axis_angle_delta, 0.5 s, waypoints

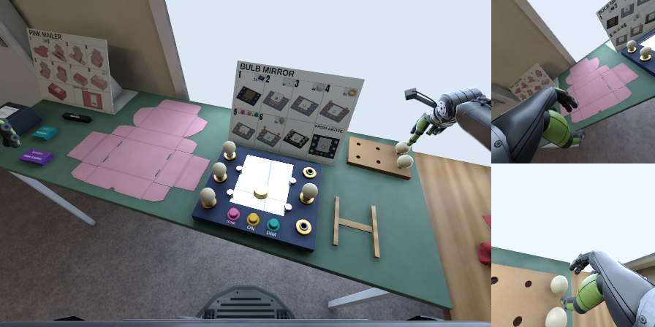R 610 -577 109, -1 1 -100, 74 -67 -1, 53, tips 15 13 124, 24 80 125, 6 80 125, -10 40 66, -21 39 60. L 361 483 310, 1 -1 -100, -98 19 -1, 45, tips 15 -16 125, 24 -77 125, 6 -77 125, -10 -40 66, -22 -39 59. Base. Head 0 52. Camera 98 0 611, 62 0 -79, 0 -100 0

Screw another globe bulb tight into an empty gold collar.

right position: 0.5 0.1 -2.9; rotation: -0.78 -0.54 -0.32 0.6; thumb: 0.0 0.0 0.0; index: 0.0 0.1 0.0; middle: 0.0 0.0 0.0; ring: 0.0 0.0 -0.1; little: 0.0 0.0 0.0
left position: -0.1 0.0 0.0; rotation: -0.93 0.35 -0.12 0.1; gripper: 4.5; thumb: 0.0 0.0 0.0; index: 0.0 0.0 0.0; middle: 0.0 0.1 0.0; ring: 0.0 0.0 0.0; little: 0.0 0.0 0.0
base: 0.0 0.0 0.0
